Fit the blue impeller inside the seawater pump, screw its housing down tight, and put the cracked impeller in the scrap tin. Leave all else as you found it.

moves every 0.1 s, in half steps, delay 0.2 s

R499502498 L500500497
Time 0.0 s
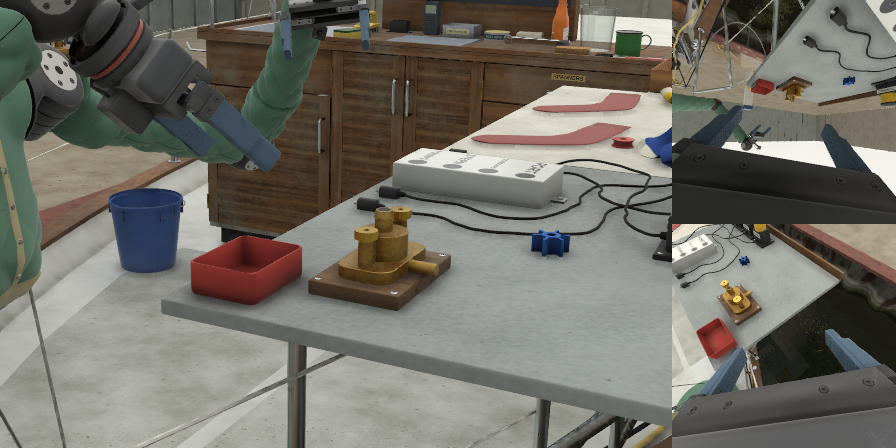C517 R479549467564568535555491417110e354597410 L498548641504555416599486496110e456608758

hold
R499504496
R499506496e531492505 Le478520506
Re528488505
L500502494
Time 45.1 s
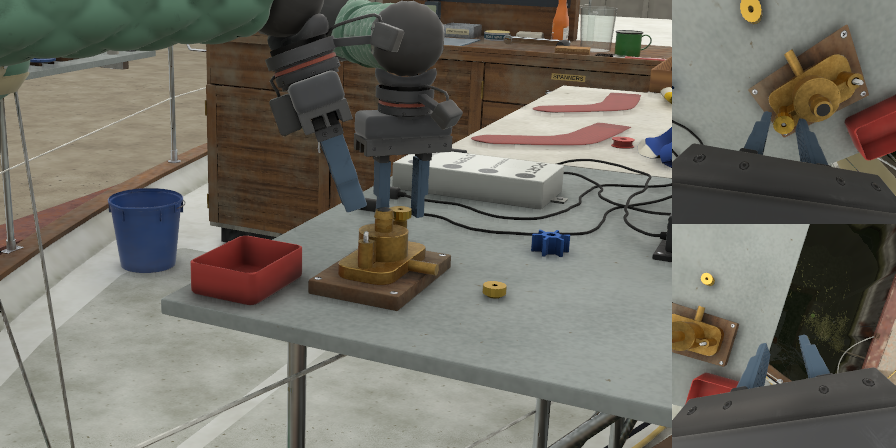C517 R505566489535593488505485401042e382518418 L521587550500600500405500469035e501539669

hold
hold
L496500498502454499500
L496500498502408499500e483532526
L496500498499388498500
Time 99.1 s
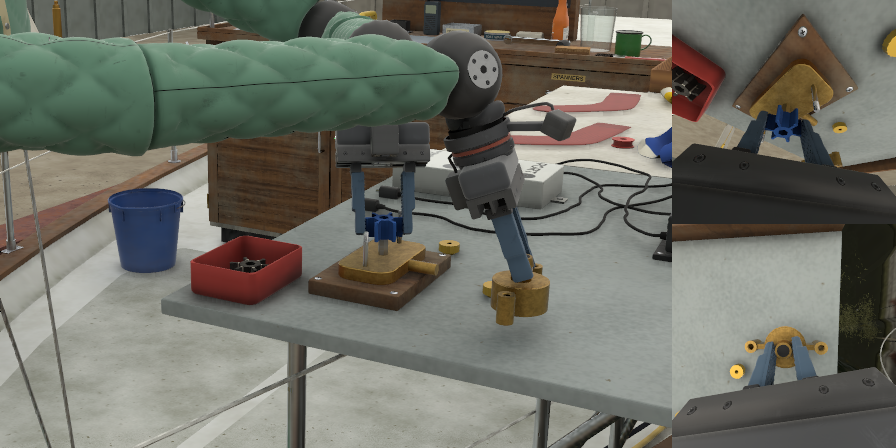C517 R550587498536593491475500403023e417534443 L516589538503591459600499504045e497544680

L499508498500500500493
L499516498
L499522498
L499522498
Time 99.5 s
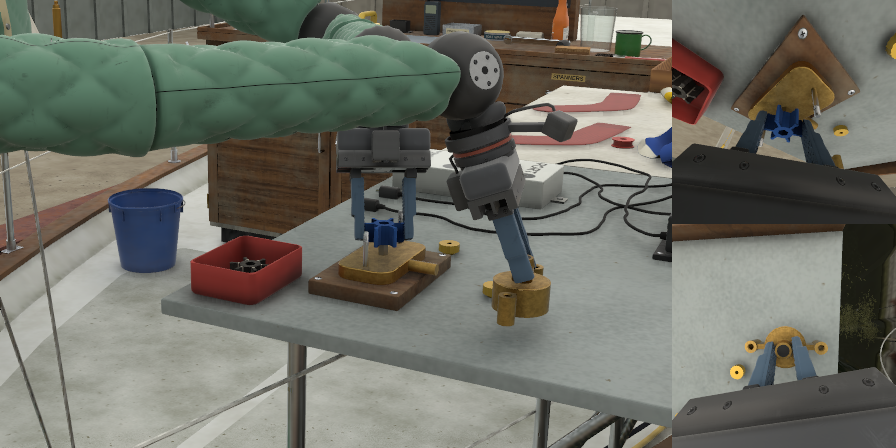C517 R551587498536593491475500403023e417534443 L516591538502591459600500504047e497545680

L499528498
L499528498
L499526498
L499526498
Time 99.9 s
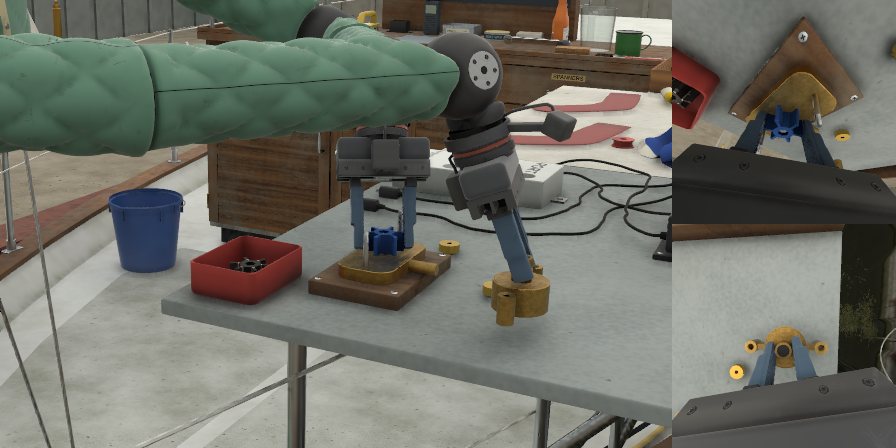C517 R551587498536593491475500403023e417534443 L516594538502591459600500504048e497547680

hold
hold
hold
hold
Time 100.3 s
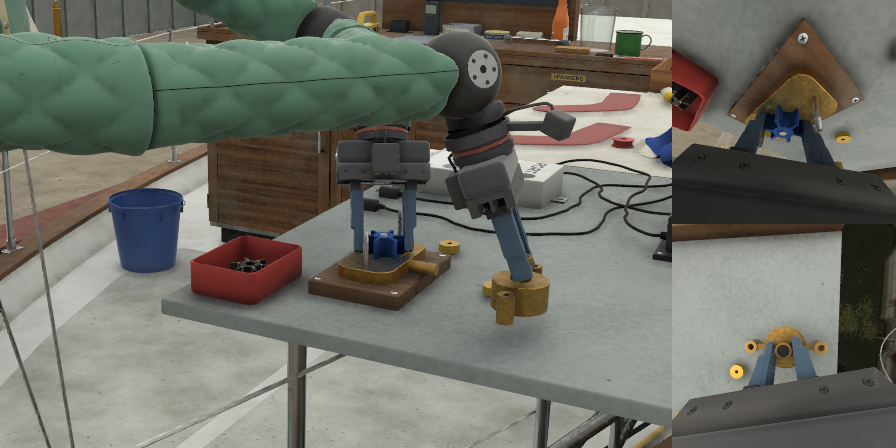C517 R550587498536593491475500403023e417534443 L516595538502591459600500504049e496547680

L499518498
L499510498
L499502498
L499496498e500488530
hold
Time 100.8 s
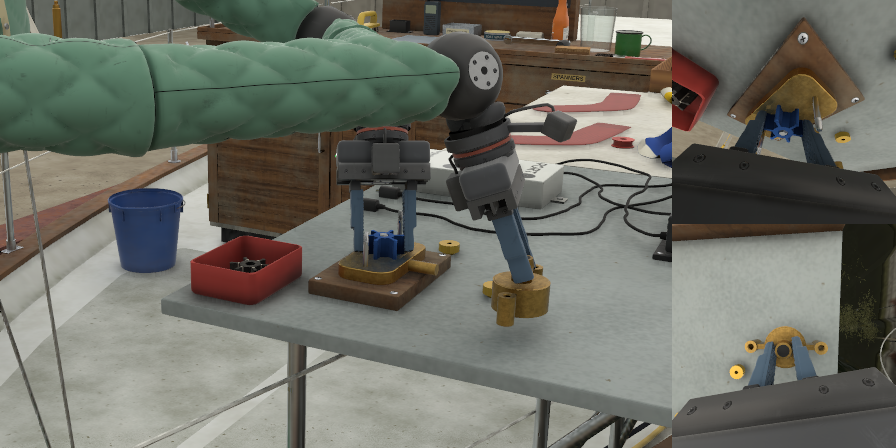C517 R551587498536593491475500403023e417534443 L516595538502591459600500504049e496547680

hold
hold
hold
hold
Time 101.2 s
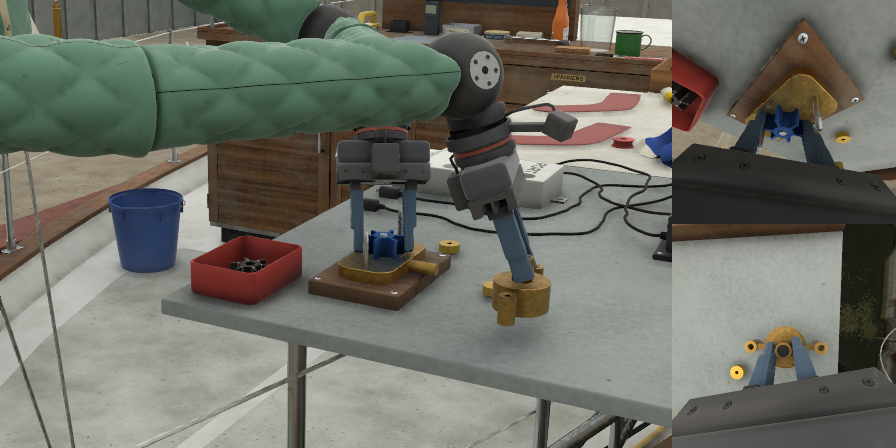C517 R551587498536593491475500403023e417534443 L516595538502592460600500504049e497546680

L497498500
L497496500
L499486498
L499474498
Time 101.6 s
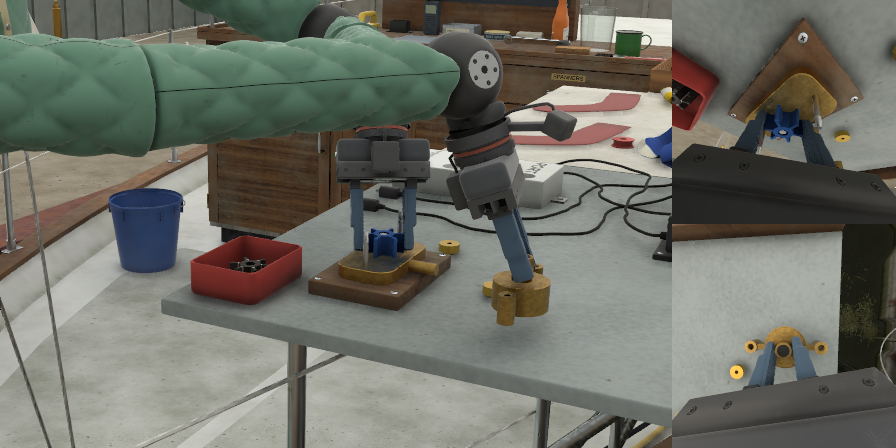C517 R551587498536593491475500403023e417534443 L516594538502591460600500504049e497546680

L497460497
L497452497
L497460497
hold
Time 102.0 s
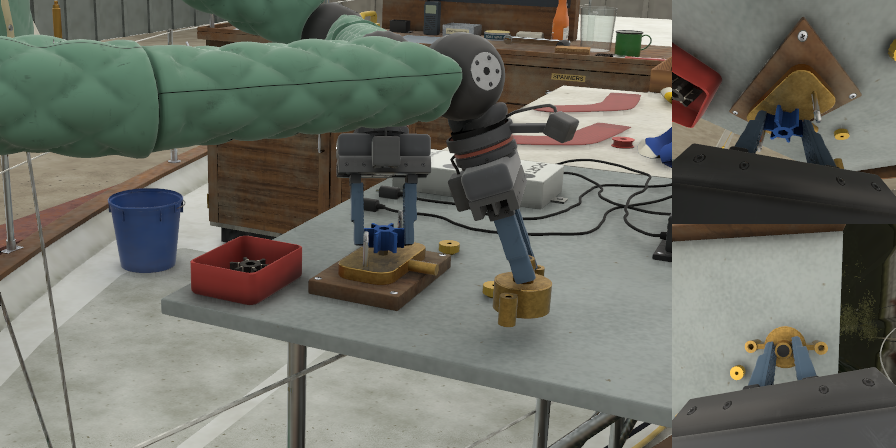C517 R551587498535593491475500403023e416534442 L516591538502592460600500504049e498545680

hold
L499504498
hold
hold
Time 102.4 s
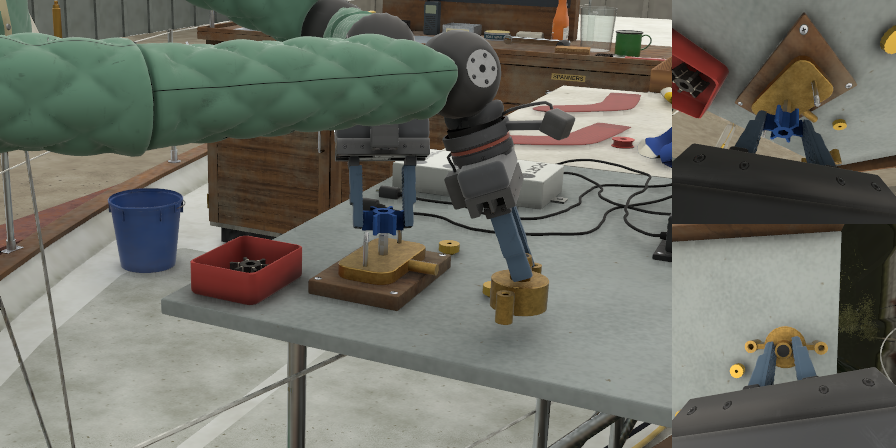C517 R550587498536593491475500403023e416534442 L515587538502591460600499504049e498543680

L500504500
L500502500
L500502500
hold
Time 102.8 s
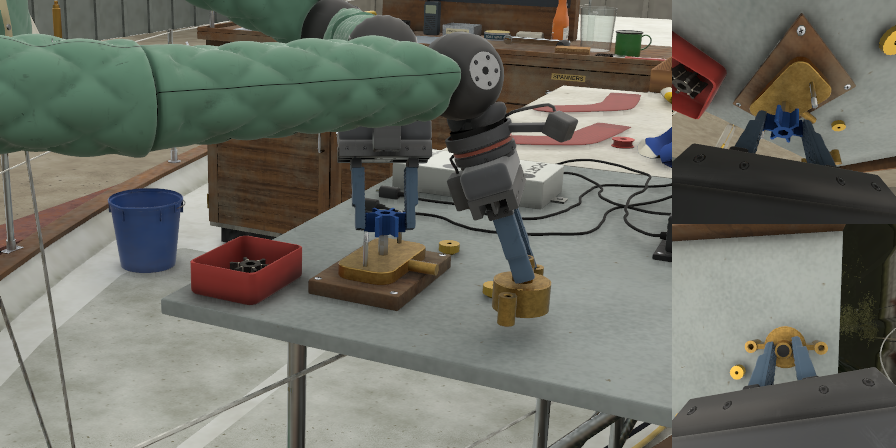C517 R551587498536593491475500403023e417534443 L516588538502591460600500504049e498543680

hold
hold
L497508497
L497514497
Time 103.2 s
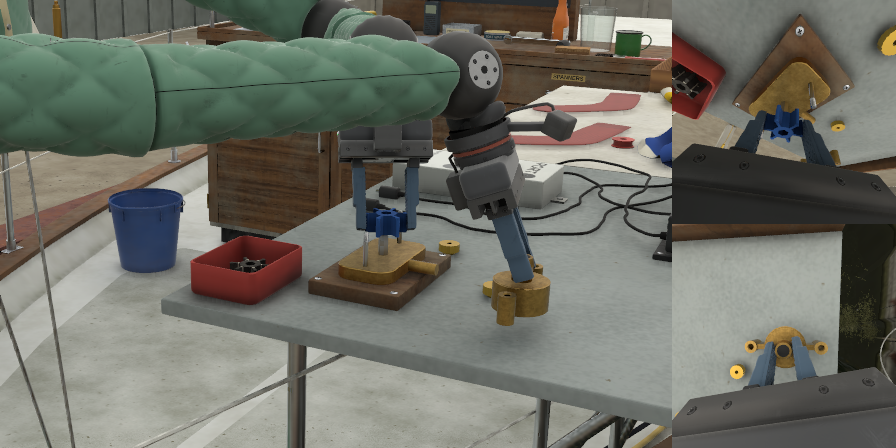C517 R551587498536593491475500403023e416534442 L516588538502591460600499504049e498543680

L497518500
L500520500
L500524500
L499522498
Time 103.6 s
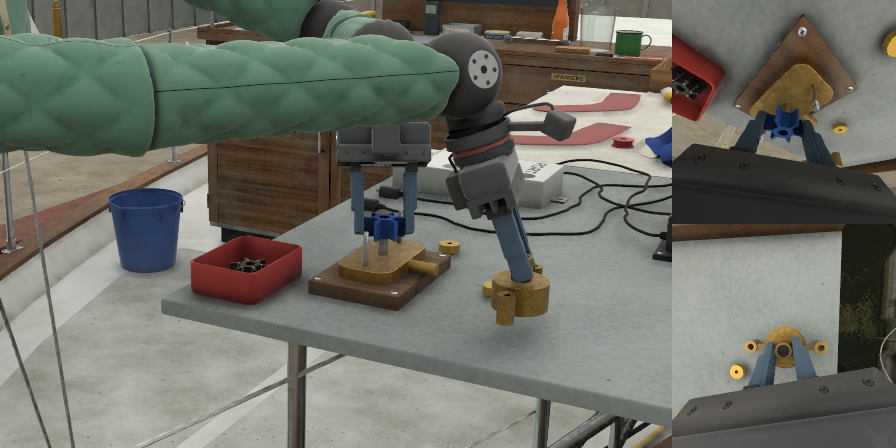C517 R550587498536593491475500403023e417534443 L516589538502591459600500504049e498544680

L499526498
L499532498
L499530498
L499526498
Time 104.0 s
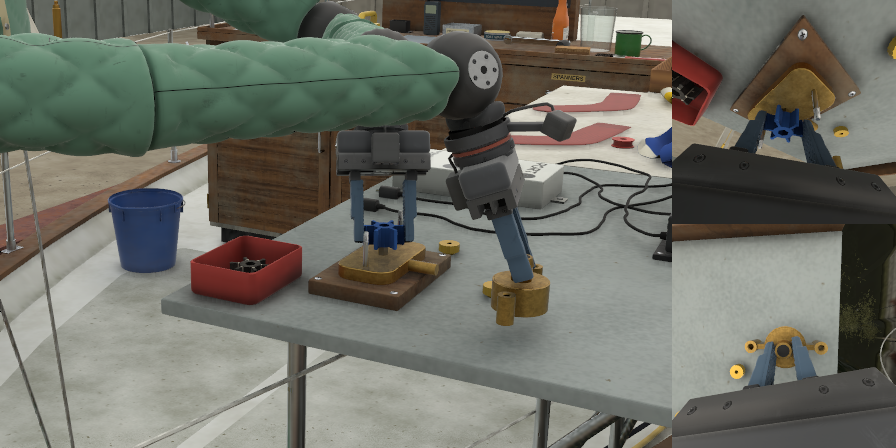C517 R551587498536593491475500403023e417534443 L516592538502591459600500504049e497545680

L497522500
L497524500
hold
hold
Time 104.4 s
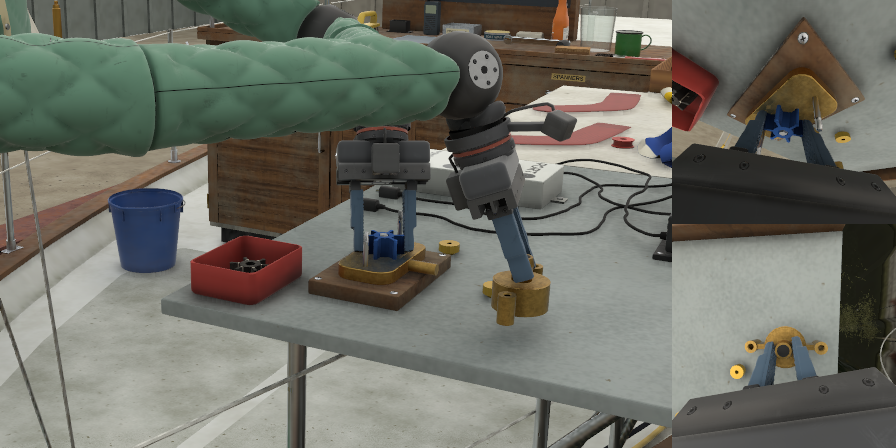C517 R551587498536593491475500403023e417534443 L516595538502591459600500504049e497546680

hold
hold
L497518500
L497510500
L497504500
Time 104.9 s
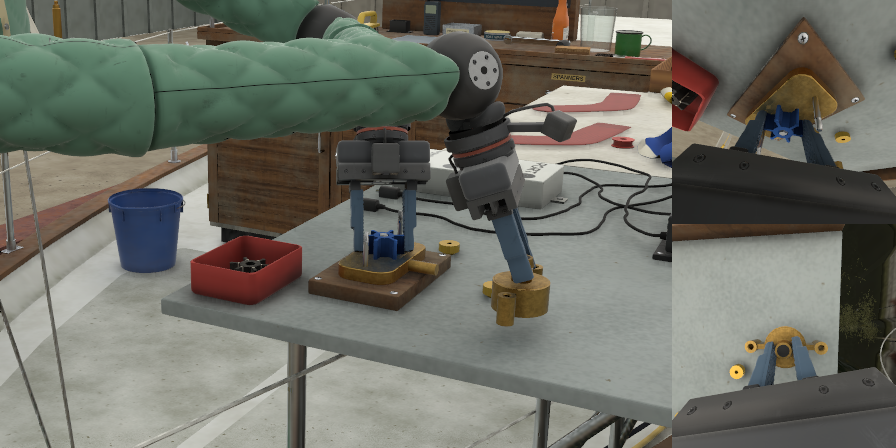C517 R551587498536593491475500403023e417534443 L516595538502591459600500504049e497546680

L497498500
L497496500
L496496498502500499500
hold
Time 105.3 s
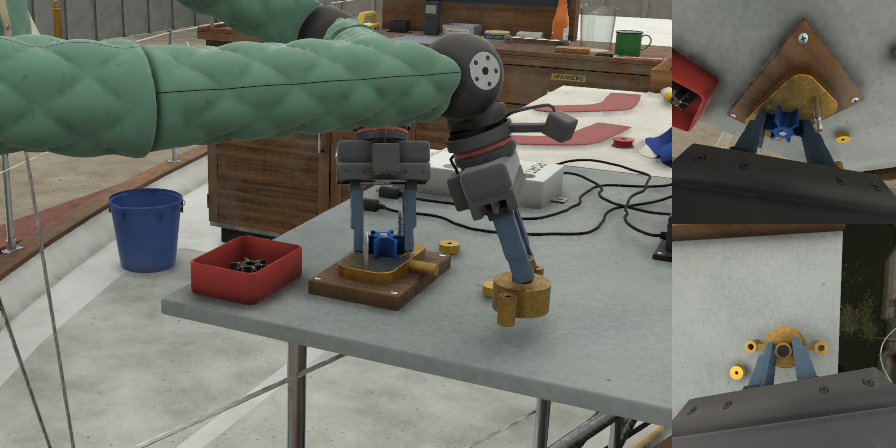C517 R551587498536593491475500403023e417534443 L516594538502591460600500504049e497546680

hold
L496498498
hold
hold
hold
